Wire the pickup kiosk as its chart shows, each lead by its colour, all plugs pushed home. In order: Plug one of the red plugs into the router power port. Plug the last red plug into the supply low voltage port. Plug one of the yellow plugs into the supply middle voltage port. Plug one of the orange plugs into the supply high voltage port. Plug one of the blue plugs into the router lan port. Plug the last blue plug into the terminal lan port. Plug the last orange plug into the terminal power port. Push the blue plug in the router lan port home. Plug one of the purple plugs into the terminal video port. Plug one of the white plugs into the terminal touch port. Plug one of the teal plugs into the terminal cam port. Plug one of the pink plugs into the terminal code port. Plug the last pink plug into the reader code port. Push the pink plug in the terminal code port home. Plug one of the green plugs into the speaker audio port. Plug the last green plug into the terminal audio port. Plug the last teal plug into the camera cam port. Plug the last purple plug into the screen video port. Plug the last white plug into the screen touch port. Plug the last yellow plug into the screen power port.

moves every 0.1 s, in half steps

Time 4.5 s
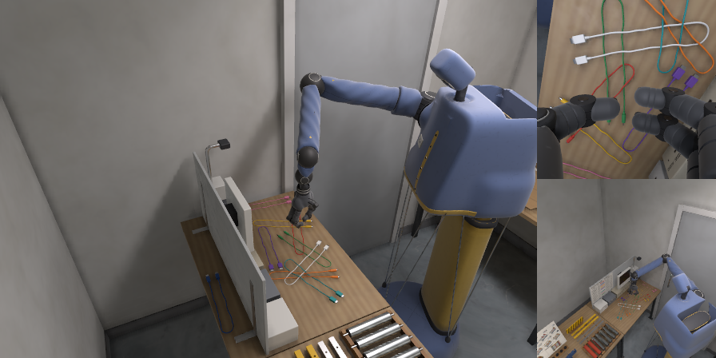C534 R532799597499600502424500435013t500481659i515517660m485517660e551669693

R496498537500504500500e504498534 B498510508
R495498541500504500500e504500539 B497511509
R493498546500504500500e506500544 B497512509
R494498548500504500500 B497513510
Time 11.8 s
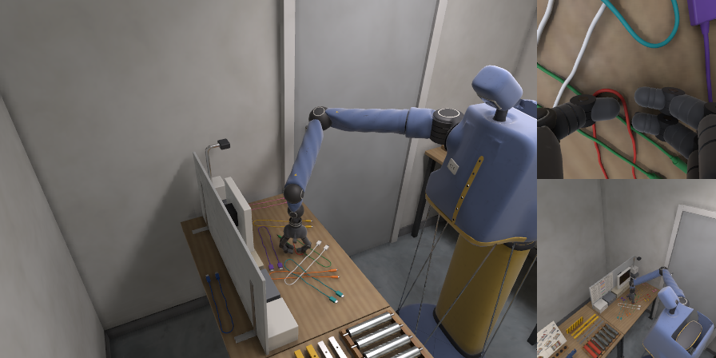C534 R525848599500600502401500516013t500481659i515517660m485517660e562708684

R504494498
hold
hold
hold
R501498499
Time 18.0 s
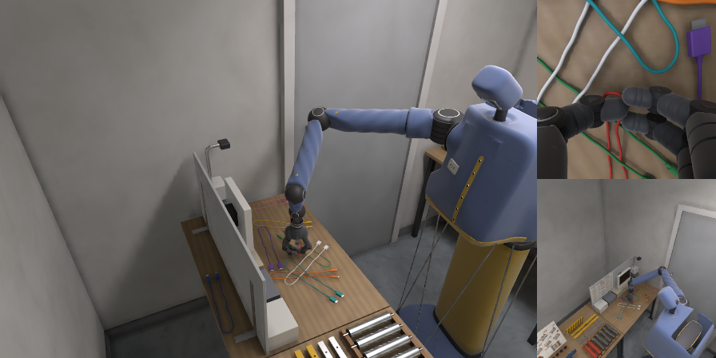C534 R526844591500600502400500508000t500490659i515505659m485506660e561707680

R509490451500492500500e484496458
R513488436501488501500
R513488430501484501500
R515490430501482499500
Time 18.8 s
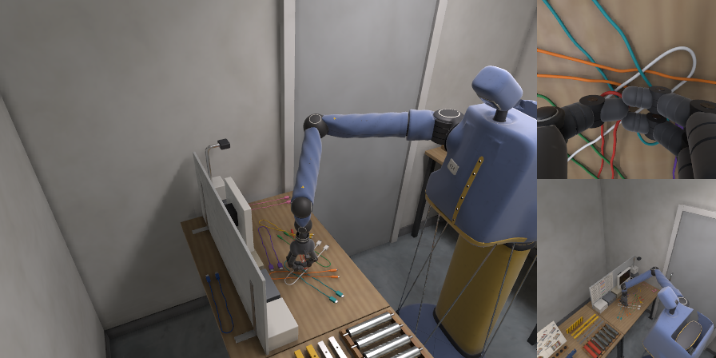C534 R531840564499600502401500483000t500490659i515505659m485506660e554705658

R517488431500478500500
R516488433500476500500e490494440
R516490433500476500500e492492438
R516490433500476500500e493496437
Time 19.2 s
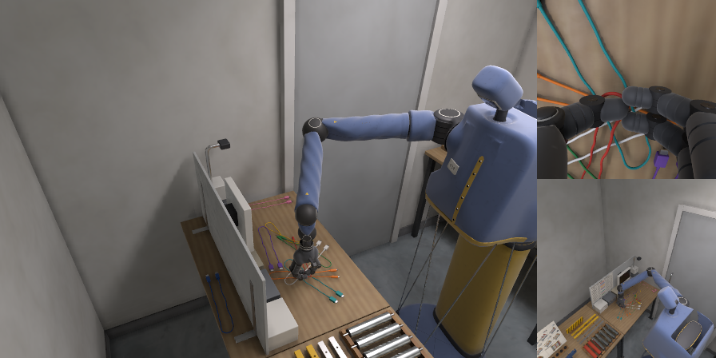C534 R533839551499600502405500468000t500490659i515505659m485506660e551703645

R518492433500476500500e495500438
R518488433499476501500e496498442
R517488434500476500500e497498438
R516486433500476500500e499496436
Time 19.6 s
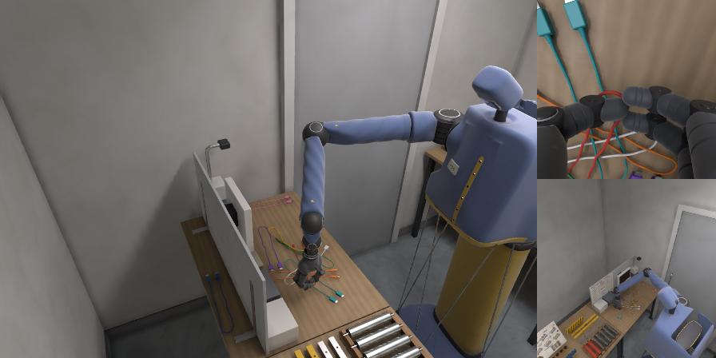C534 R537837535499600502414500449000t500490659i515505659m485506660e550702631

R517484434500478500500e500494438
R516476436499478501500
R514470437499478501500
R517468440500480500500
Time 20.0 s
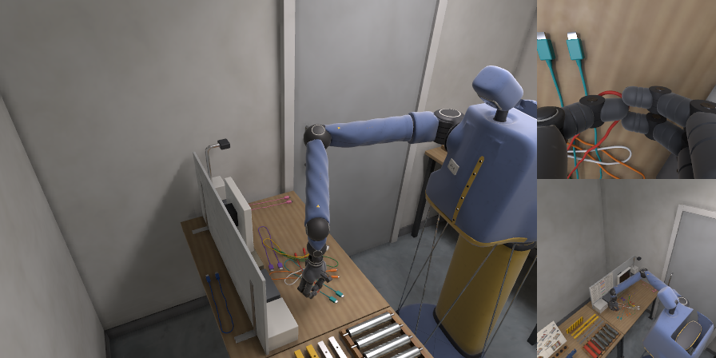C534 R540832521498600501423500436000t500490659i515505659m485506660e551700619

R516460441500482500500
R513454444500482500500
R512452449500484500500
R510454457501488501500e507468457
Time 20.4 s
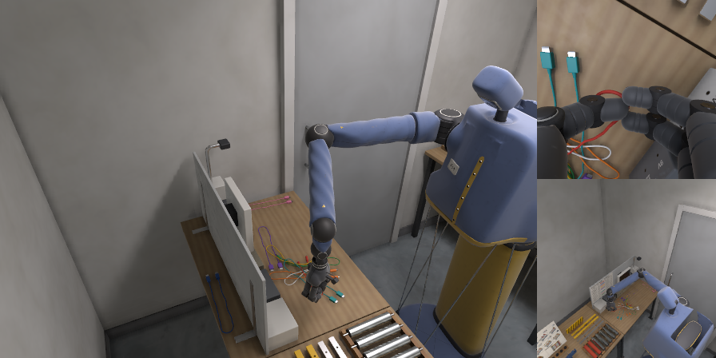C534 R542824511498600501431500428000t500490659i515505659m485506660e552695610

R510466468501492501500e504474469
R508478480500496500500
R504490490
R503496497
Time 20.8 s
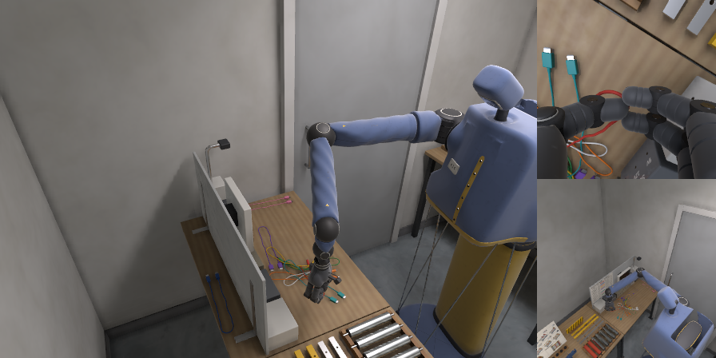C534 R543819507498600501434500425000t500490659i515505659m485506660e552691605

hold
hold
hold
hold
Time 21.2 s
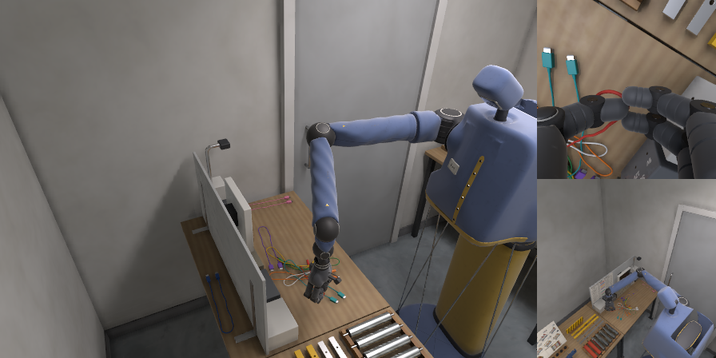C534 R543819506498600501434500425000t500490659i515505659m485506660e552691605

hold
hold
hold
hold
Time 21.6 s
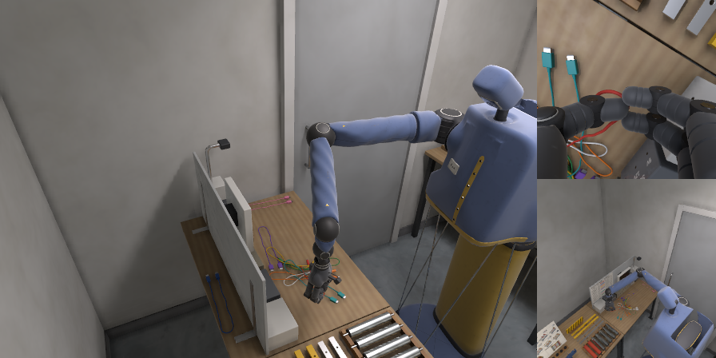C534 R543819507498600501434500425000t500490659i515505659m485506660e552691605

hold
hold
hold
hold
hold
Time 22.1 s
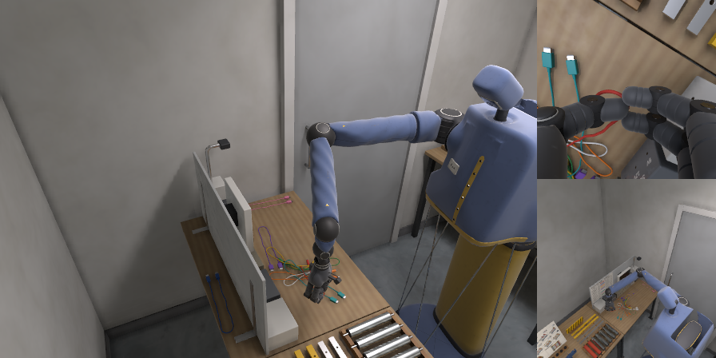C534 R543819507498600501434500425000t500490659i515505659m485506660e552691605

R502486507
R501472520
R500452535
R501438547e498454544
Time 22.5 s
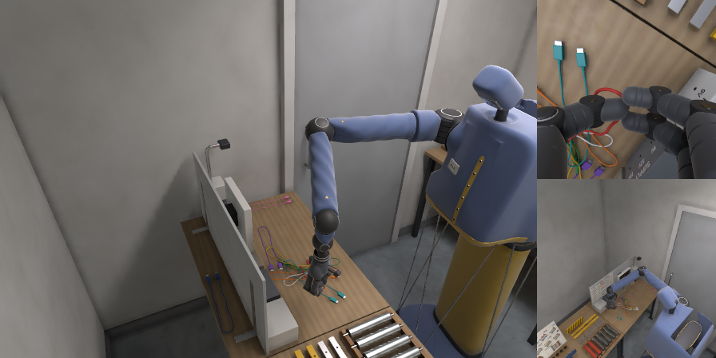C534 R543813512498600501434499425000t500490659i515505659m485506660e552687611

R501428552e503422541
R501428552e506422541
R499430554e505440554
R498434558e505454559
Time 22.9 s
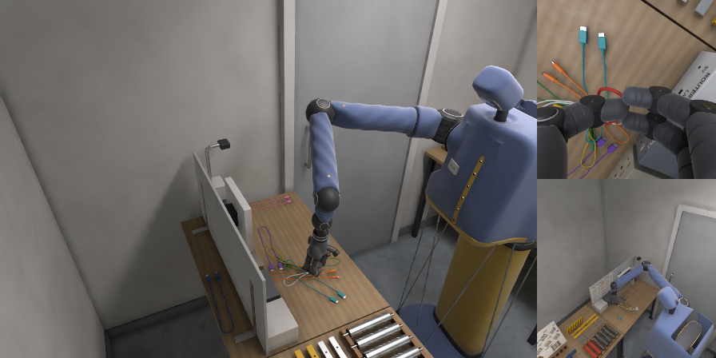C534 R542798524497600501434499425000t500490658i515505659m485506660e553671622

R498436561e505464562
R500438562e507468563
R498440564e511460562
R497444565e519436556
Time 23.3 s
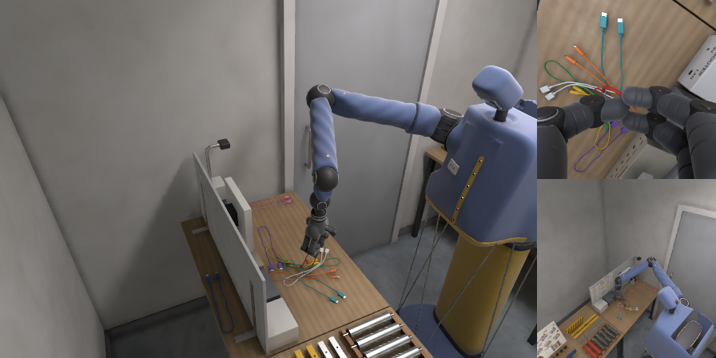C534 R541787536497600501434499425000t500490658i515505659m485506660e555662637

R497446568e522438556
R497446568e521454563
R497444568e520468567
R496440564501500499500e521470566
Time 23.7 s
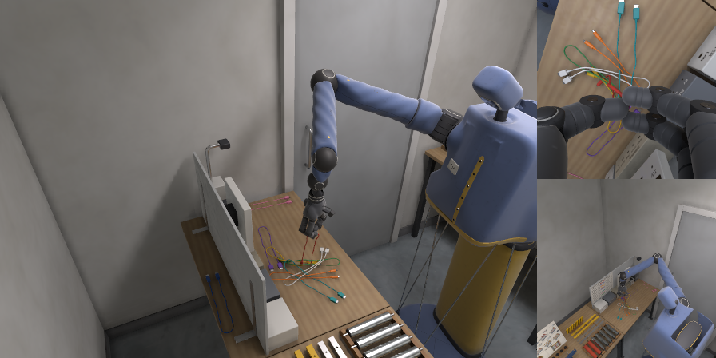C534 R540775551497600501434499425000t500490659i515505659m485506660e560650651

R497434557e524468557
R498426547e525464550
R499420537e524462539
R498418528e527456530
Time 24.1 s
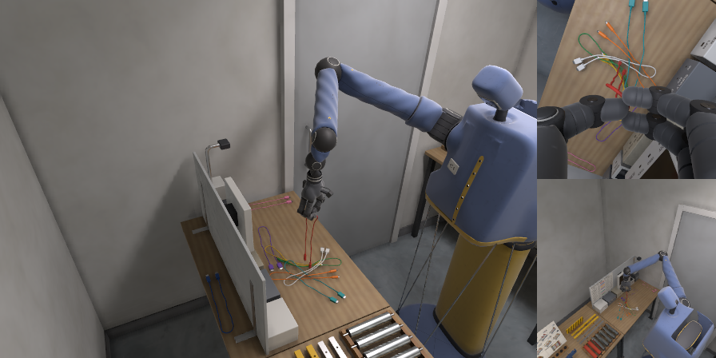C534 R539758563498600501434499425000t500490659i515505659m485506660e565642663

R501420520e533438514
R501426514e534434507
R502444507e523458505
R502466504e510484504
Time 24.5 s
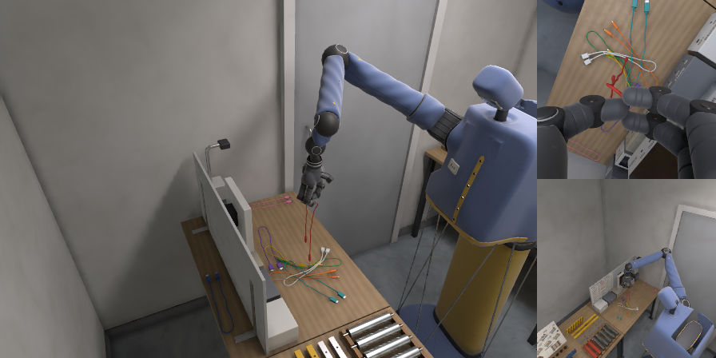C534 R539745566498600501434499425000t500490659i515505659m485506660e572630666

R501482501
hold
hold
R504498498
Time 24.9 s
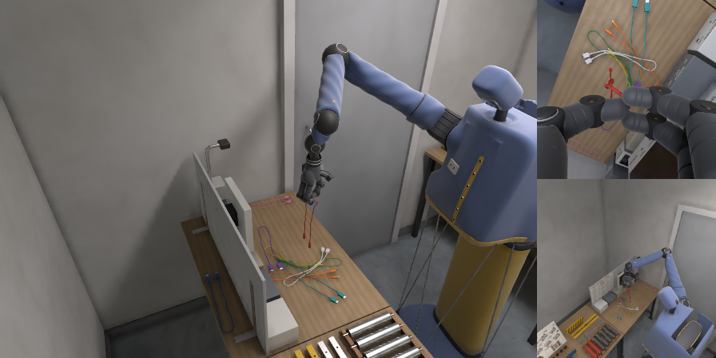C534 R538744566498600501434500425000t500490659i515505659m485506660e573629666

hold
hold
hold
R504498498
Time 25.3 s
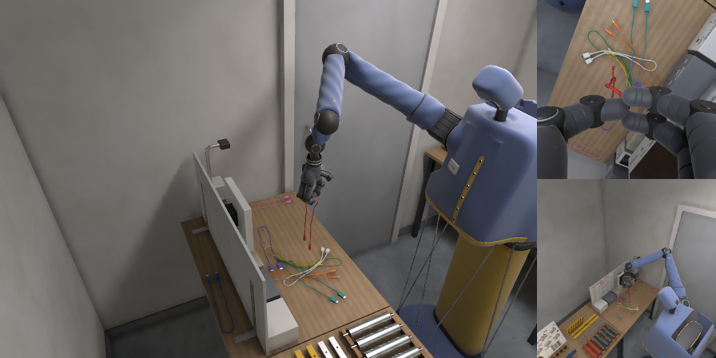C534 R538744566498600501434500425000t500490659i515505659m485506660e573629666

hold
hold
hold
hold
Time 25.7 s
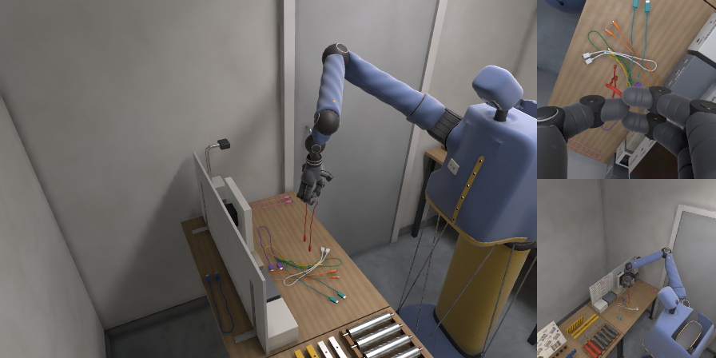C534 R539744566498600501434500425000t500490659i515505659m485506660e573629666

hold
hold
hold
hold
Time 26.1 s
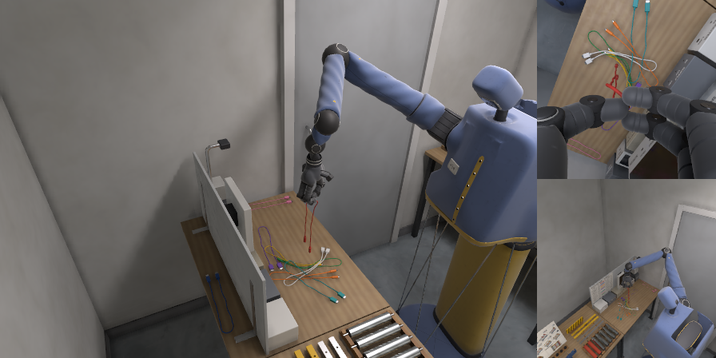C534 R539744566498600501434500425000t500490659i515505659m485506660e573629666

hold
hold
hold
hold
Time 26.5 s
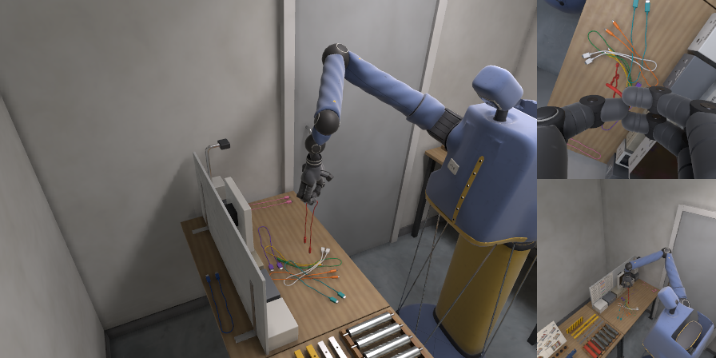C534 R539744566498600501434500425000t500490659i515505659m485506660e573629666

hold
hold
hold
hold
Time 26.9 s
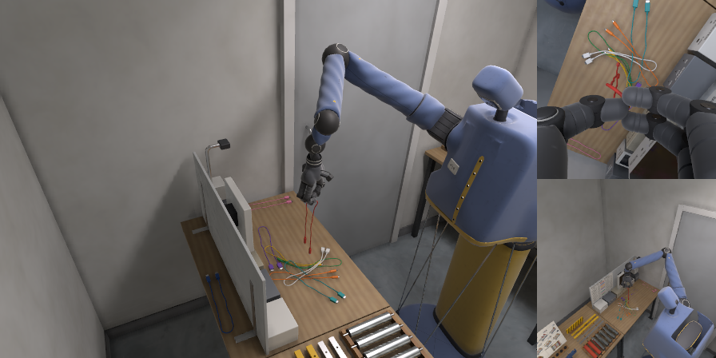C534 R539744566498600501434500425000t500490659i515505659m485506660e573629666

hold
hold
hold
hold
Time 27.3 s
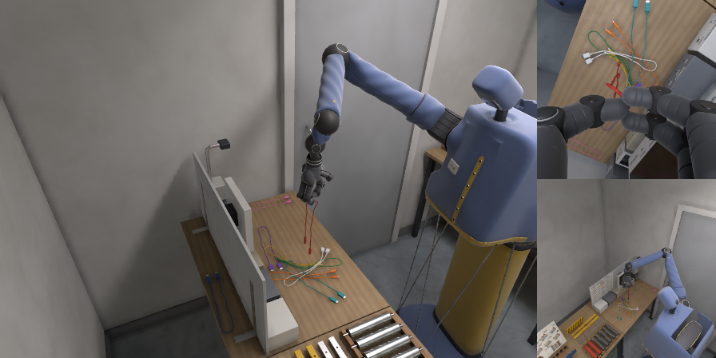C534 R539744566498600501434500425000t500490659i515505659m485506660e573629666

hold
hold
hold
hold
hold
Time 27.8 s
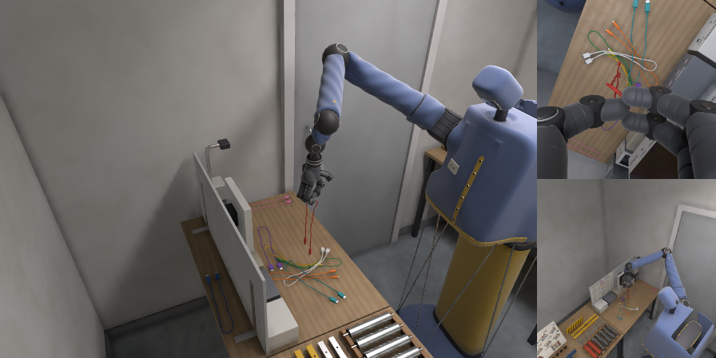C534 R539744566498600501434500425000t500490659i515505659m485506660e573629666

R504498493
R504500487
R503500479
R504502469
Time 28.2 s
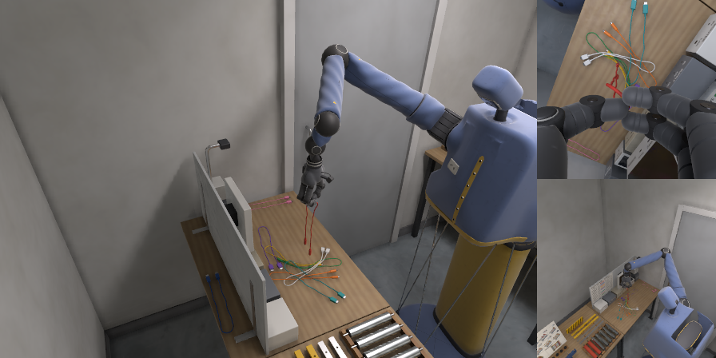C534 R539745563498600501434500425000t500490659i515505659m485506660e572629664

R505504456
R503506446e487504452
R503506435e486502441
R507508425e483508433
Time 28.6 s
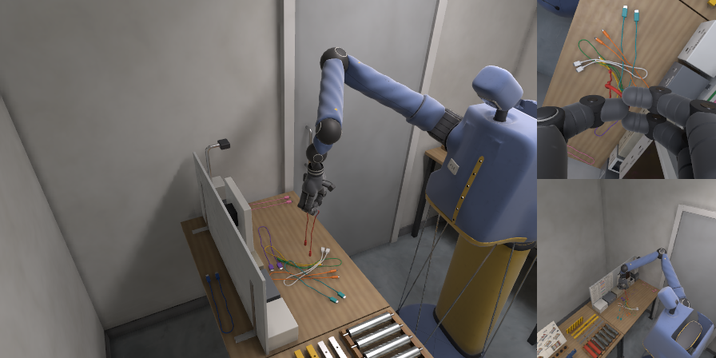C534 R539746553498600502434500425000t500490659i515505659m485506660e569629653

R506510413e481512423
R506514405e482514413
R505514394e483518403
R507516389e486520397
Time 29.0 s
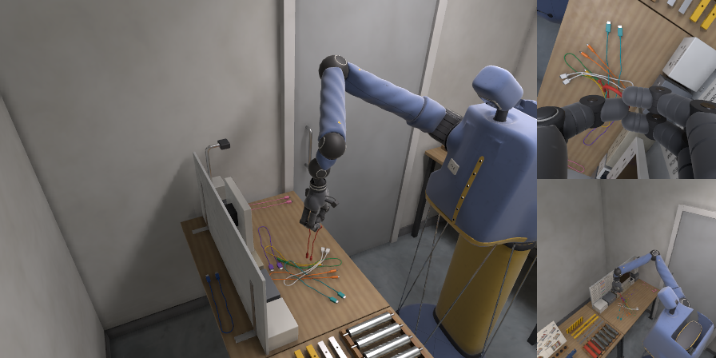C534 R539750533499600502434501425000t500490659i515505659m485506660e566631634

R507514392e492520400
R506512399e496520407
R505512412e498520417
R505508423
